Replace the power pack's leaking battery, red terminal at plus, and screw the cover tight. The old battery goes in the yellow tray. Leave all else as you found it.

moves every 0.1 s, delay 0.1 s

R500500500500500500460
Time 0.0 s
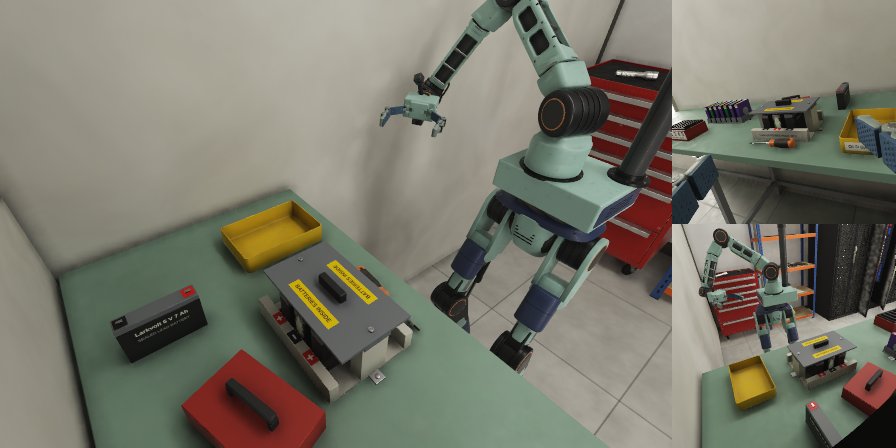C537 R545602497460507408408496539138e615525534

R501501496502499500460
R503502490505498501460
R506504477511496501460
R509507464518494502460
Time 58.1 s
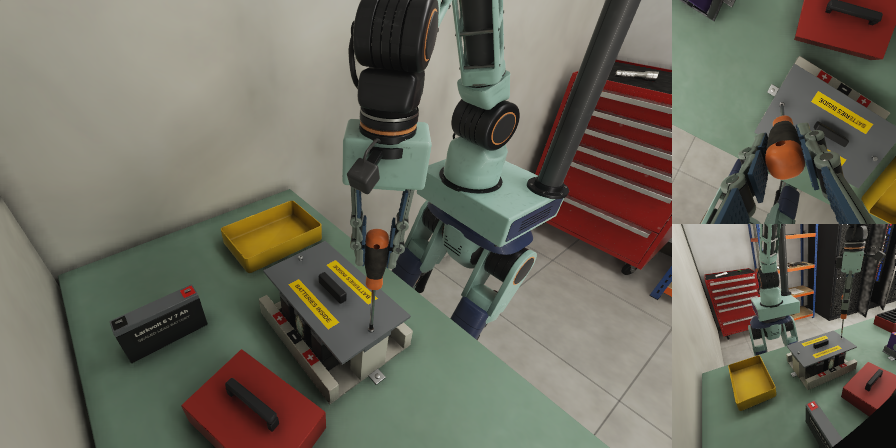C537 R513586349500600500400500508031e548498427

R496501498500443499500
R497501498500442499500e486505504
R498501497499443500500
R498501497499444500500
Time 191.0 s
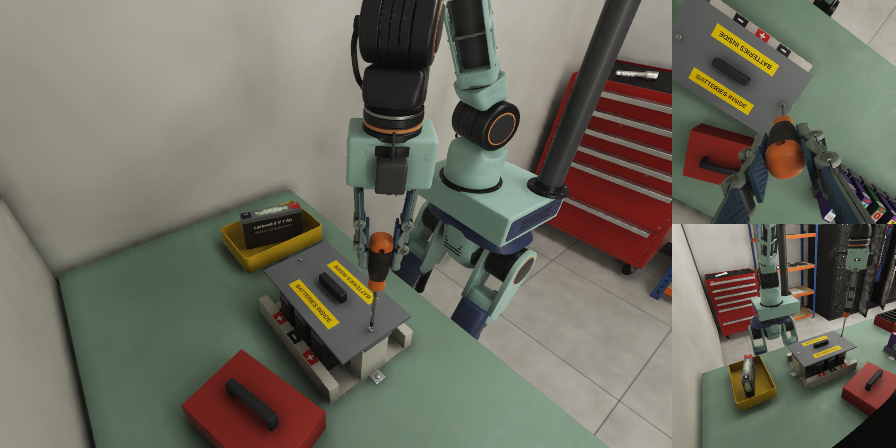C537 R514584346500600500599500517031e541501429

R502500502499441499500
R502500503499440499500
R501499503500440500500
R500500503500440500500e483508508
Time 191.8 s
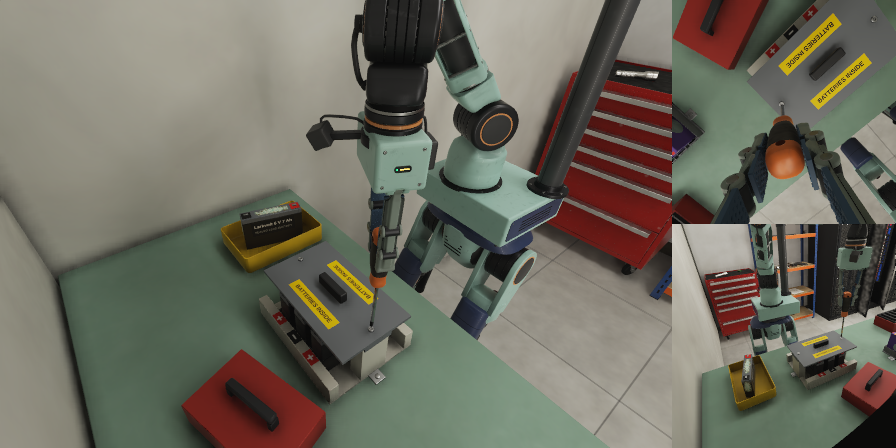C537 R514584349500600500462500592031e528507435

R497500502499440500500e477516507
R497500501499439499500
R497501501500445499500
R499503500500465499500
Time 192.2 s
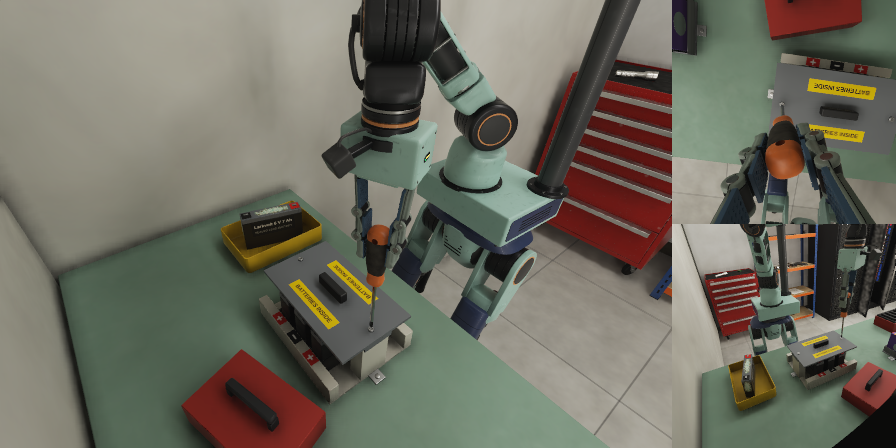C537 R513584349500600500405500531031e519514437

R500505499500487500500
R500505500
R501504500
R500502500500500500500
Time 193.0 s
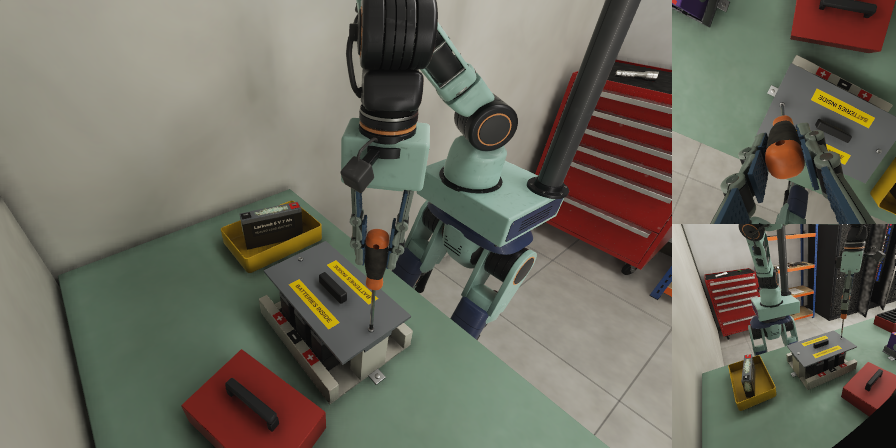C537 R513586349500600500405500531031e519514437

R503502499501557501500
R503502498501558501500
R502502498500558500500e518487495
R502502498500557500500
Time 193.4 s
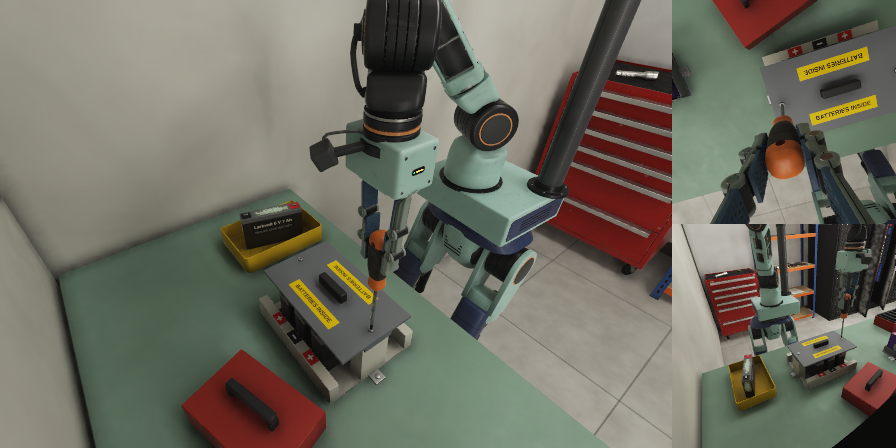C537 R514586349500600500460500592031e527507435

R502502498500557500500
R502502497501557501500
R501502497501558500500
R500502497500556500500
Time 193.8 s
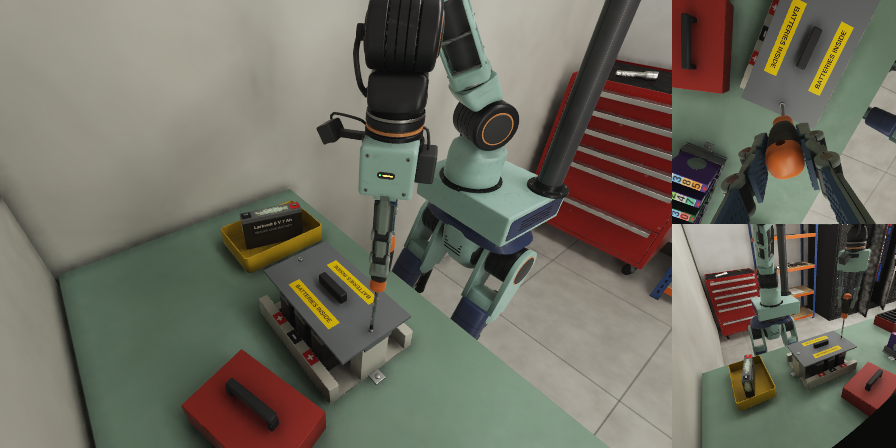C537 R515586347500600500541500591031e535503432

R499502498500558500500
R499502497501558500500e510497493
R498502497501557500500
R498502498500558500500
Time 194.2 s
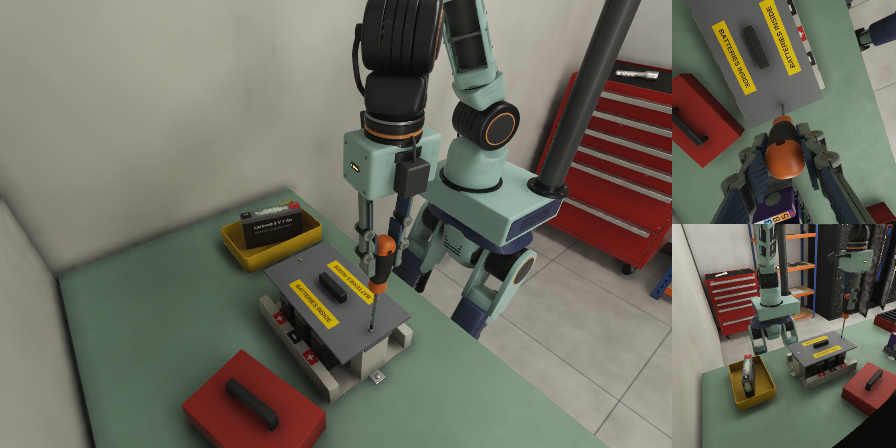C537 R514586346500600500596500529031e540501429

R498502500500557501500
R498502500500557501500
R497502500501557500500
R497502500501558500500
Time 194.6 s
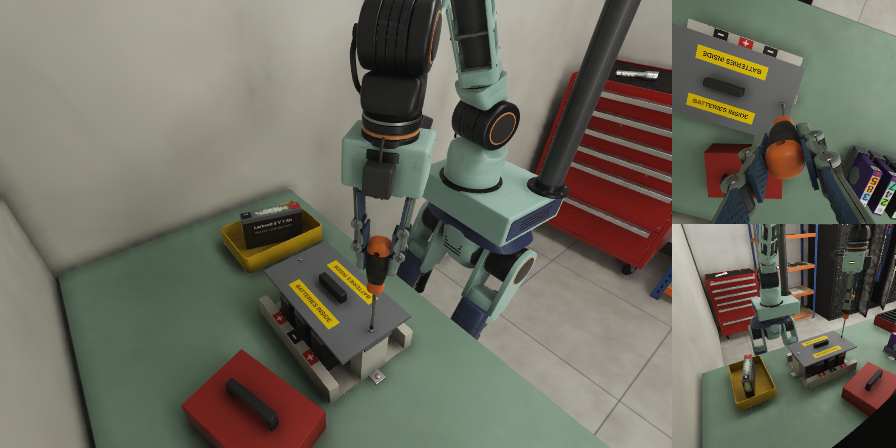C537 R513586346500600500586500448031e545500426

R497502501500558500500e506499497
R498502502500558501500
R498502503500557501500
R499502503501558501500
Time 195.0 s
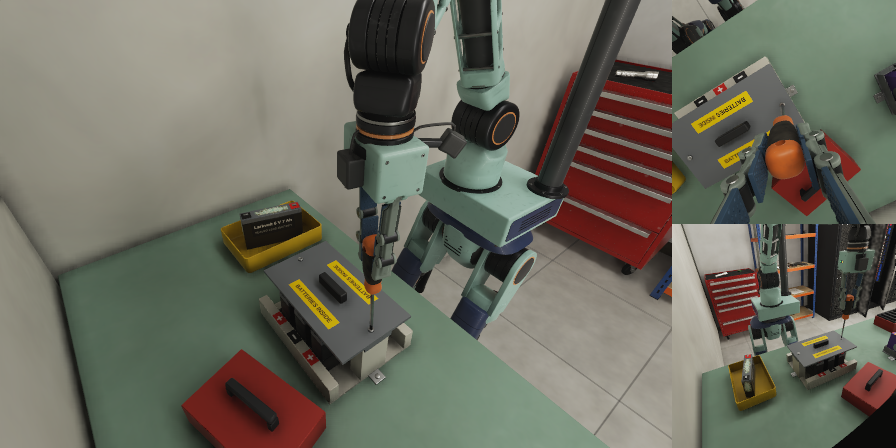C537 R512586347500600500517500401031e548499425

R499502503501557500500
R500502503501557500500
R501502503501557501500
R502502503501558501500
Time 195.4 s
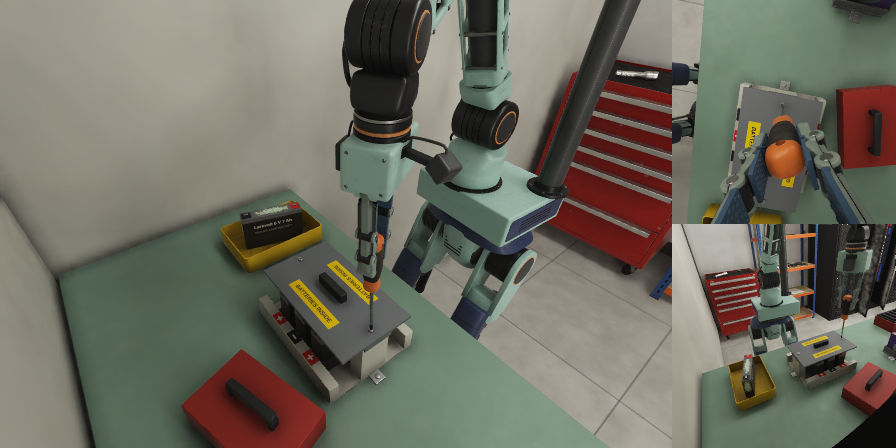C537 R512586348500600500439500421031e552498424

R502502503500558501500
R502502502500558500500e505498499
R502502502501558500500
R502502501501553500500
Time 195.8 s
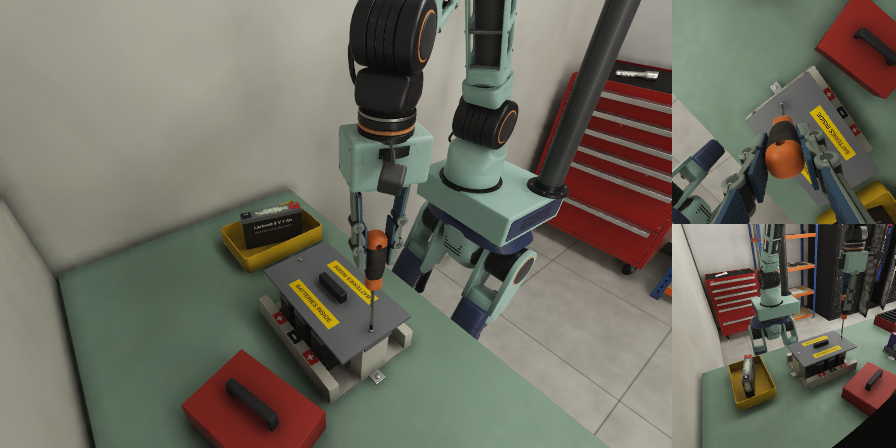C537 R513586349500600500400500494031e555497423

R502502501501534500500
R501502501501513500500
hold
hold
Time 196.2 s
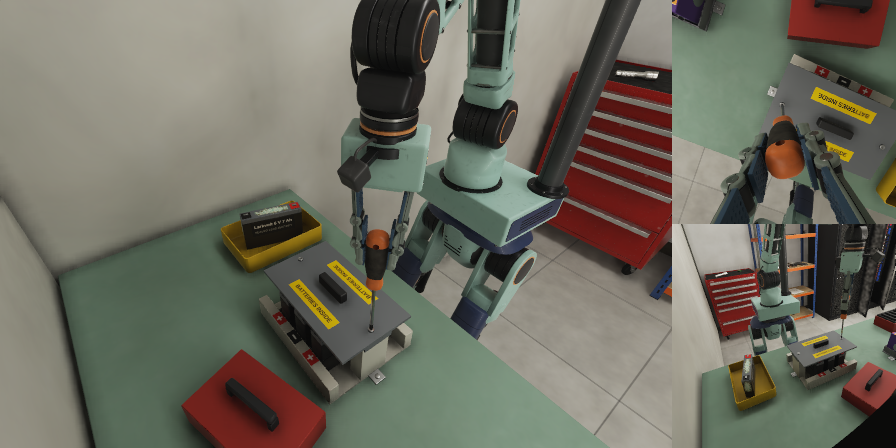C537 R513586349500600500403500524031e556497423

R500497500500497500500
R500494500501490500500
R498494500501471500500
R497498499500452500500
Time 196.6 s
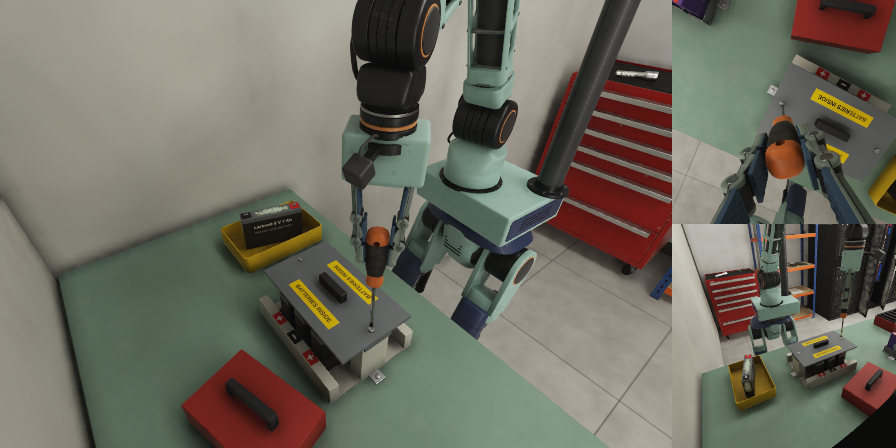C537 R513585349500600501400500504031e556497423

R497499498499442499500
R498499498499439499500
R498500497500440499500
R499500497500440500500e489503503
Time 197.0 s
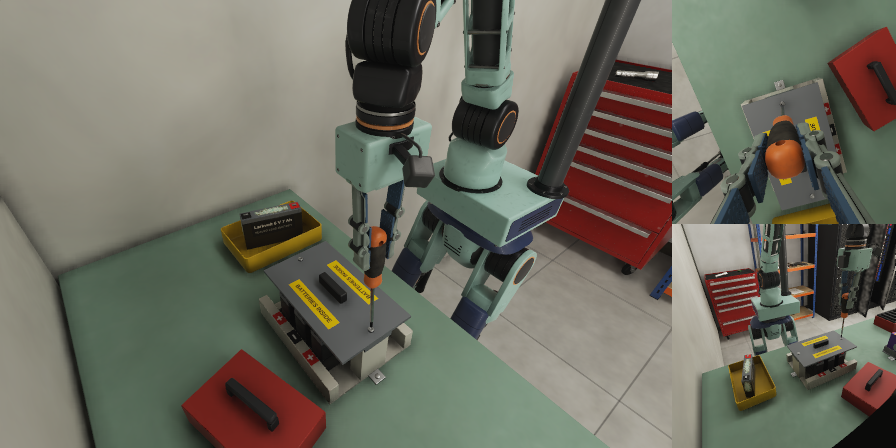C537 R512585348500600500434500425031e553497423

R500500497500441500500
R500500498500441499500
R501500497500440499500
R501500497500440499500
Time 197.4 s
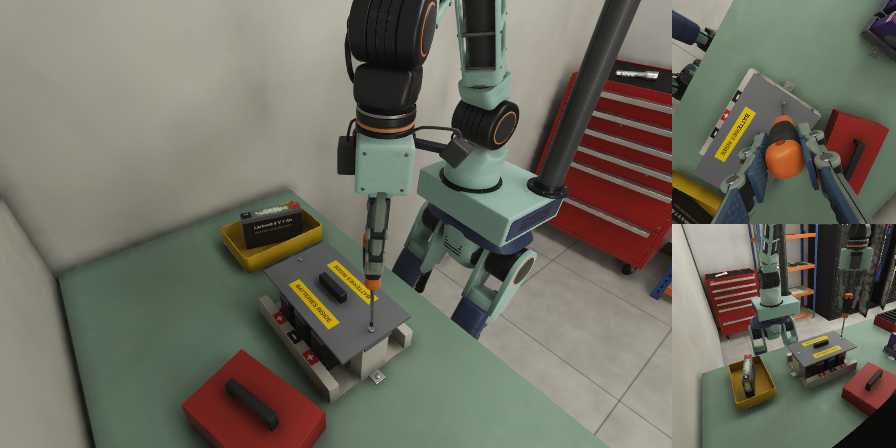C537 R512585347500600500516500401031e549499425

R502499498499440499500
R502500499499440499500
R503500499500440500500
R503500499500440500500e489503505
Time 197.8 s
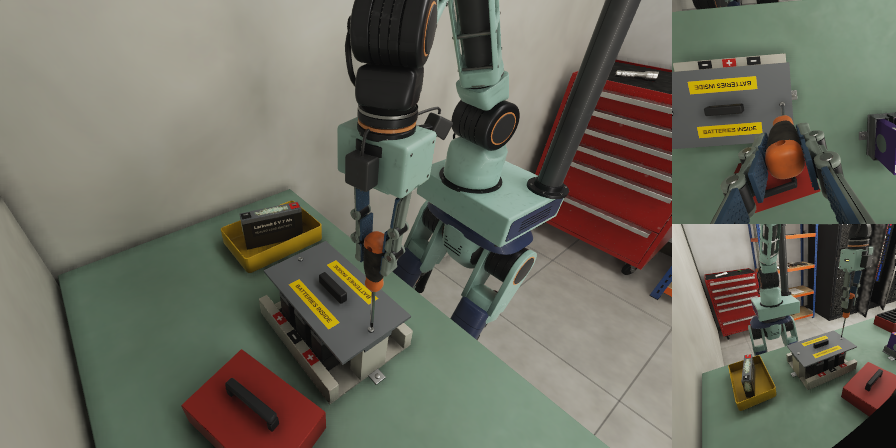C537 R513585346500600500587500451031e545499426

R504499500500440499500
R503500502500440499500
R503500502500440499500
R502500502500440500500
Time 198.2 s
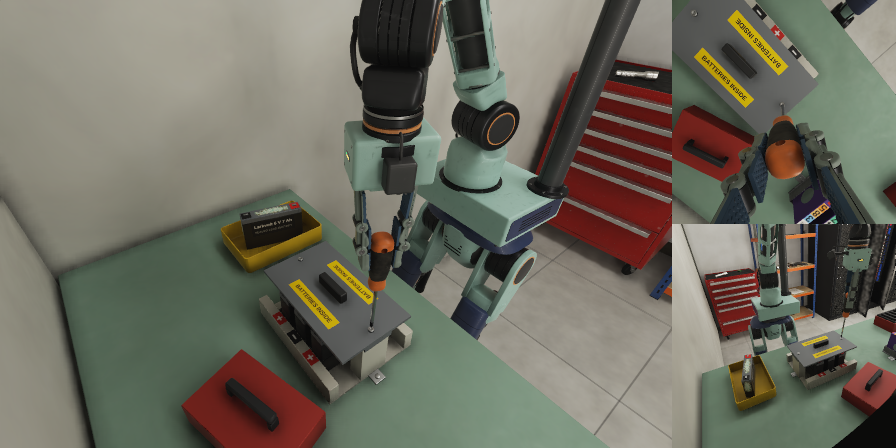C537 R514585347500600500592500538031e541501429

R501500503500440500500e487505508
R501500503500440499500
R500500503500440499500
R500500503500440499500
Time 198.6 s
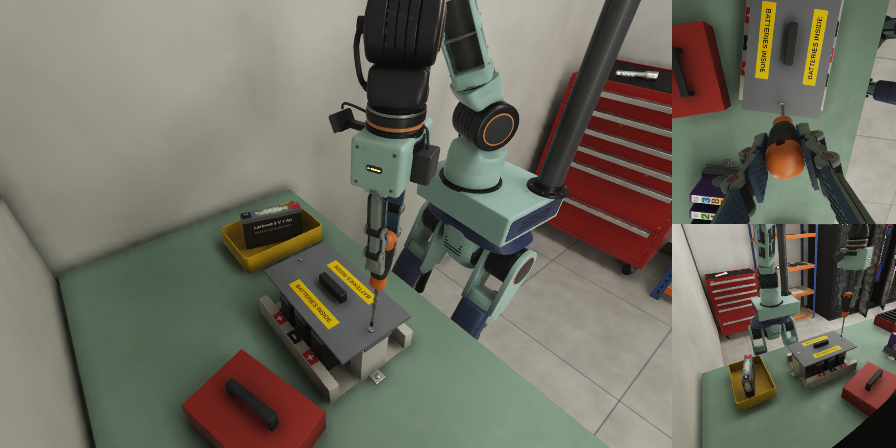C537 R515585348500600500528500596031e535503432

R500500503499441499500
R498500502499440499500e479511509
R498500502500440499500
R497500501500440500500
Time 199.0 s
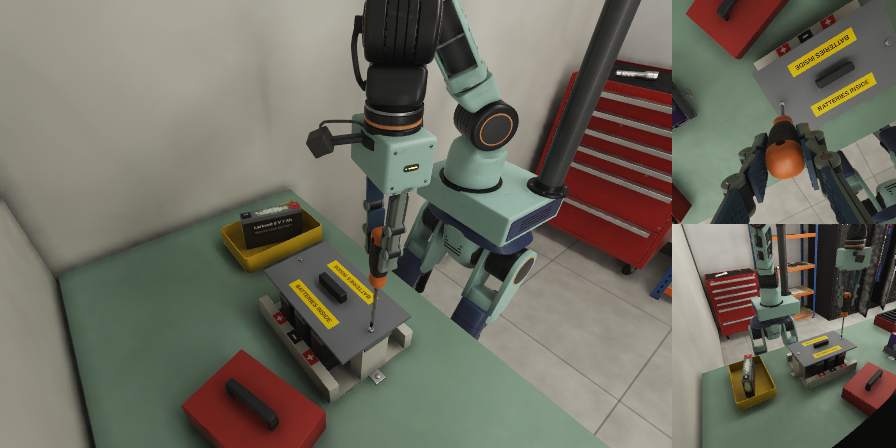C537 R514585349500600500443500582031e527507436

R497500501500439500500
R498500501500444499500
R499503500500466499500e484514502
R499505500500487500500
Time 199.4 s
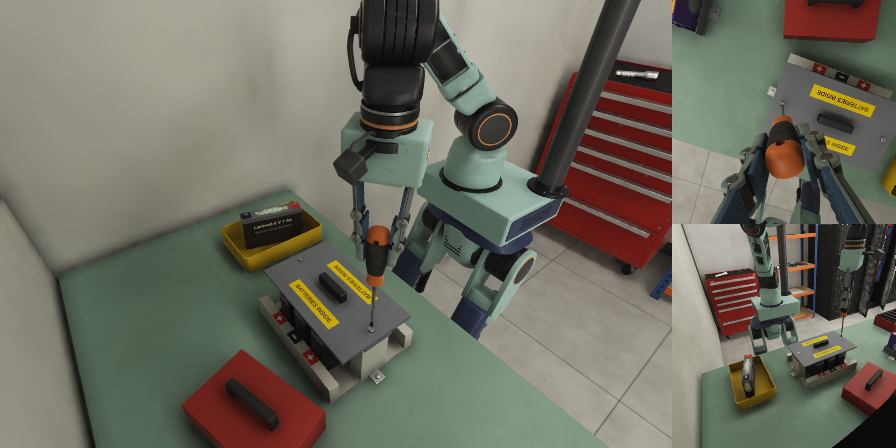C537 R513585349500600500402500521031e519514437

R500505500
R501504500
hold
R500502500
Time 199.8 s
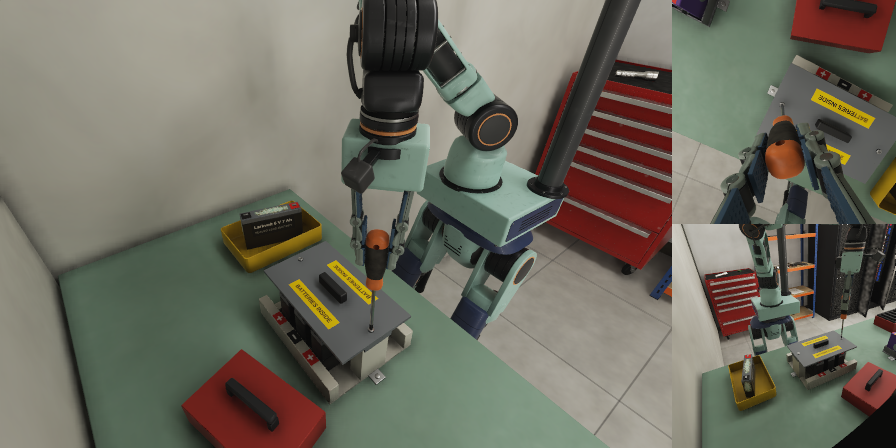C537 R513586349500600500402500519031e518514437

hold
hold
R501502500500520500500
R502502500500540500500
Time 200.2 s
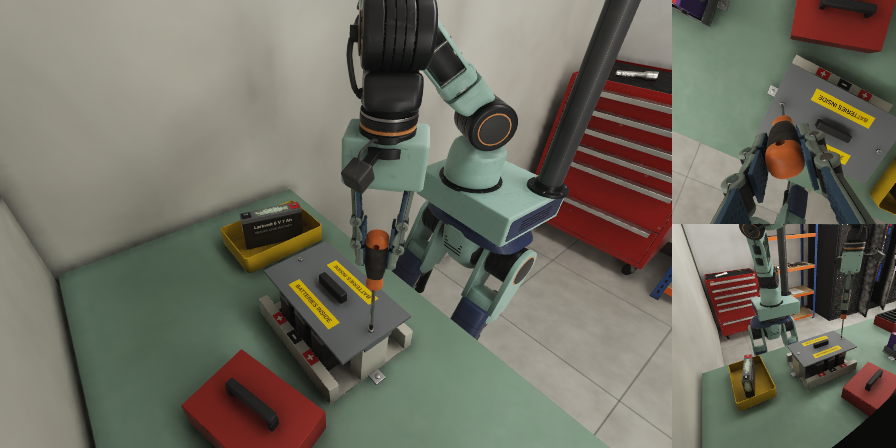C537 R513586349500600500404500529031e519513437

R503502499500547500500
R503503499501548501500
R503503498501548500500
R502503499500545500500
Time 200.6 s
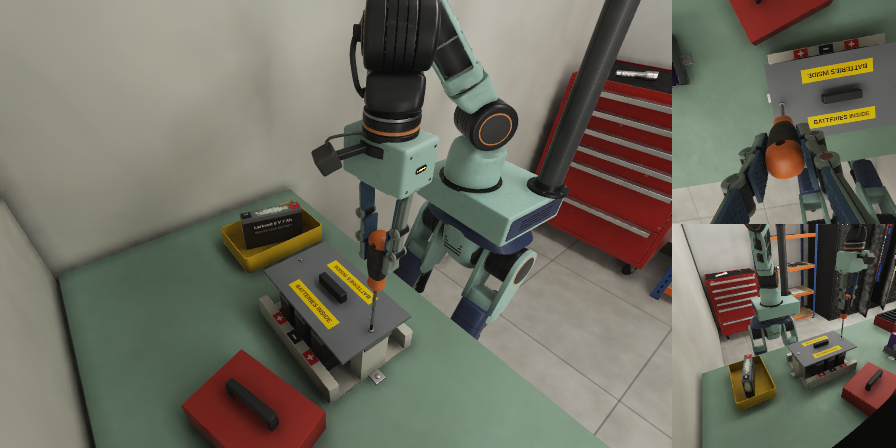C537 R514586349500600500446500584031e527507435

R501503499500529500500
hold
hold
hold
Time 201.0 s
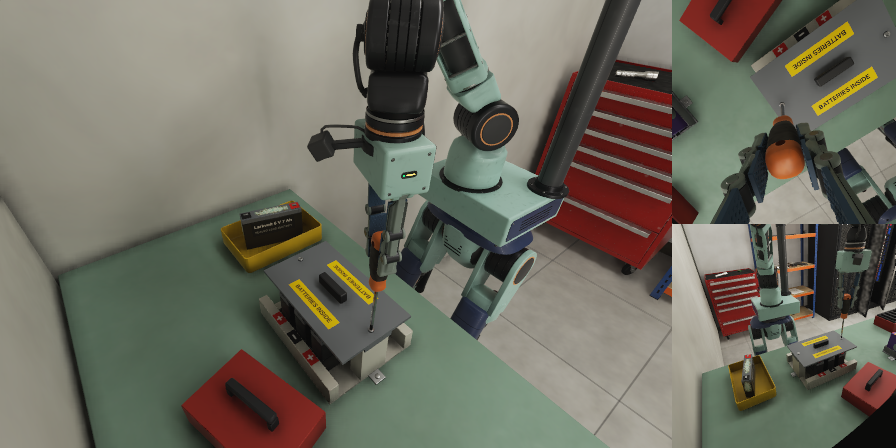C537 R514586349500600500469500595031e530506434

R500503499500522500500
R501503498500544500500
R501503497501553500500e513494493
R501503497501551500500
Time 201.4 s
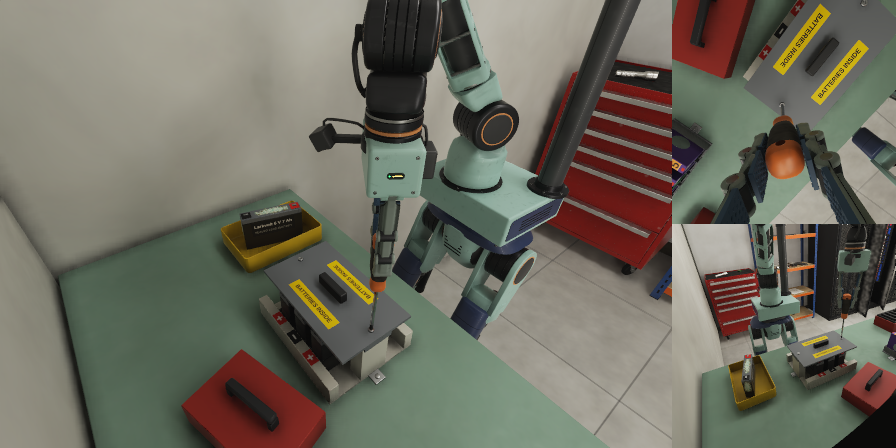C537 R515586348500600500517500598031e534503432

R500503498500533500500
R500503500500514500500
hold
R500503500
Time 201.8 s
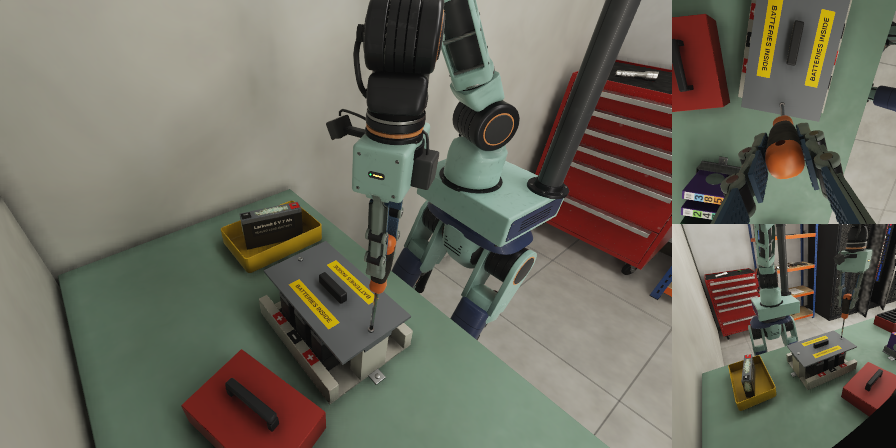C537 R515586347500600500544500590031e536503431

R500503500500505500500
R500503499500520500500
R499503498500534500500
R499503499500526500500
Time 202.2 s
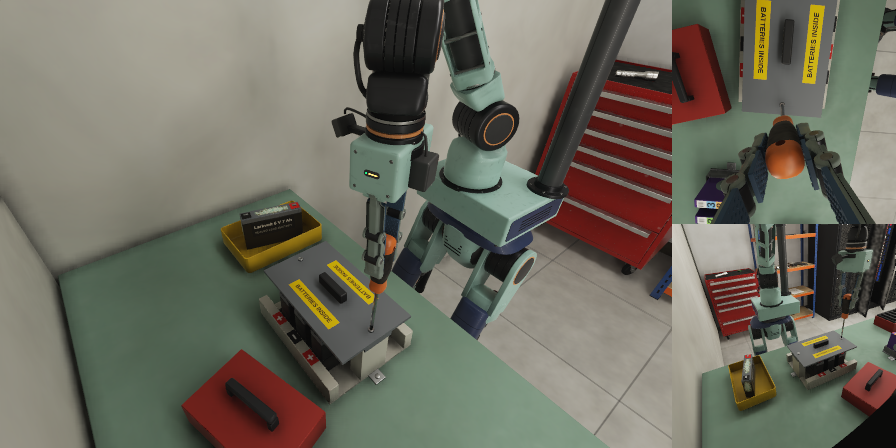C537 R515586347500600500564500577031e538502430

R500503500500512500500
R500503500
hold
hold
R499498500500500499500
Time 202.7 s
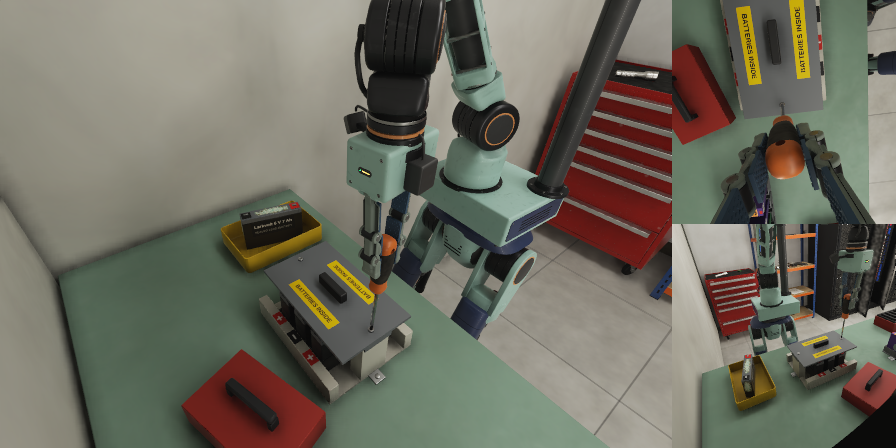C537 R515586347500600500570500572031e539501430

R500493500500498499500
R501490501500499500500
R502490503500503500500
R504490507499513499500
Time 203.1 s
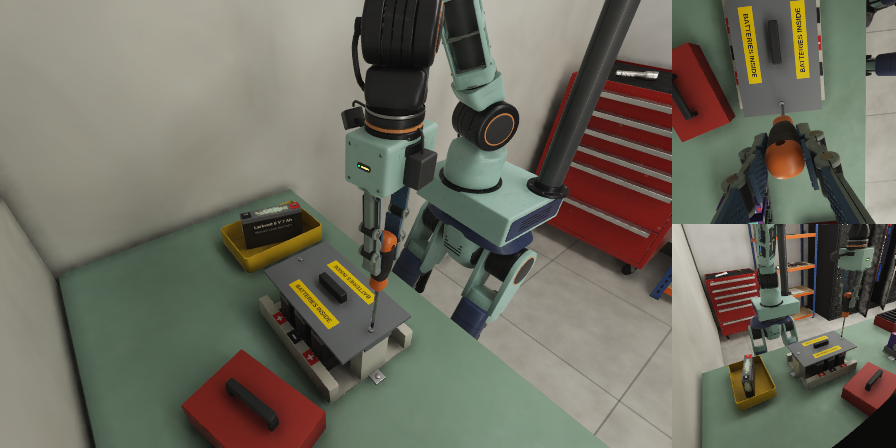C537 R515584347500600500569500572031e540501431

R507489513498524497500
R512491521497536495500
R516495526497545494500
R518500528497550493500
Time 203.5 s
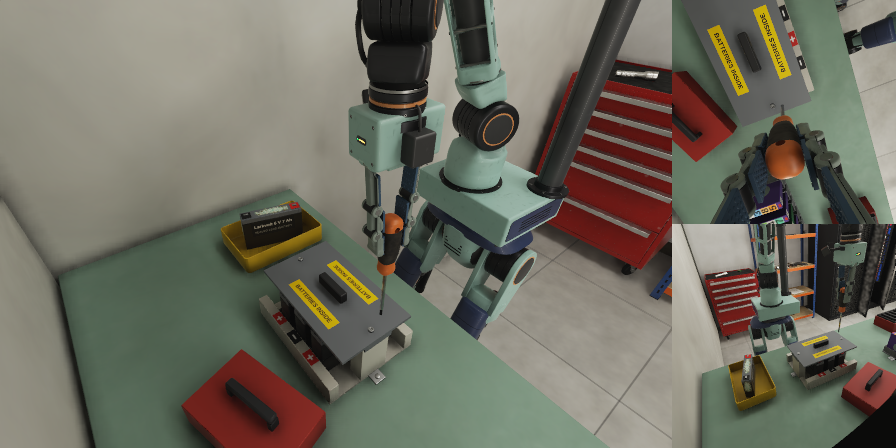C537 R519580354505600495593498538031e552494438

R519503530498553491500
R518504531500553489500
R518504529501552488500
R517507528501552487500
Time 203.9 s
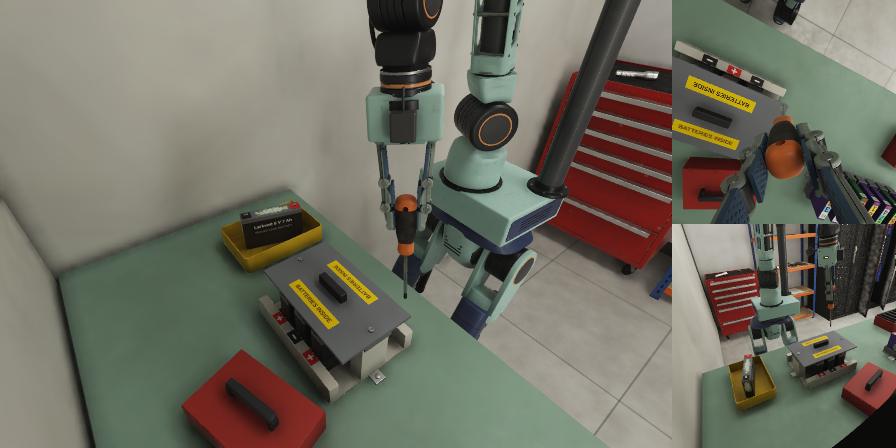C537 R526582367511598486591484461031e572489444

R515510527502551486500
R511516523503551484500
R507523519504551483500
R502530516505550482500
